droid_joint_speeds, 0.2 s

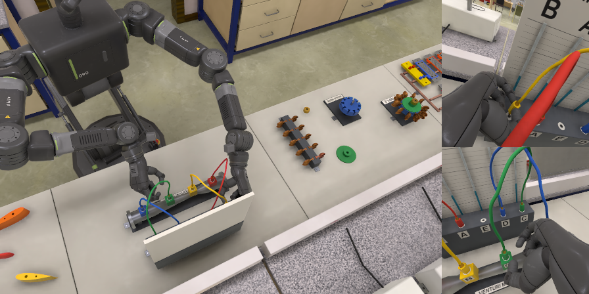R joints 110 23 -113 107 -139 76 -21, 596 -42 121, 46 42 -78, 68 -74 0, 13, tips 17 27 106, 17 67 107, 6 44 74, -10 40 66, -21 39 59. L joints 89 24 -87 48 117 -25 29, 770 86 129, 12 -81 -58, -99 -14 0, 2, tips 17 -35 105, 19 -59 108, 6 -45 62, -10 -43 56, -22 -42 51. Torso joints 186. Base. Camera 1006 -205 1120, -36 36 -86, 62 78 7

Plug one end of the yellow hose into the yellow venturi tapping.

[0.00, 0.02, 0.00, -0.01, 0.02, -0.05, -0.06, 0.86, 0.000, 0.000, 0.000, 0.000, 0.000, 0.000, 0.000, 0.000, 0.000, 0.000, 0.000, 0.000, 0.000, 0.000, 0.000, -0.01, -0.02, 0.01, -0.02, 0.00, 0.01, -0.01, 1.00, 0.000, 0.000, 0.000, 0.000, 0.000, 0.000, 0.000, 0.000, 0.000, 0.000, 0.000, 0.000, 0.000, 0.000, 0.000, 0.000, 0.000, 0.000, 0.00]
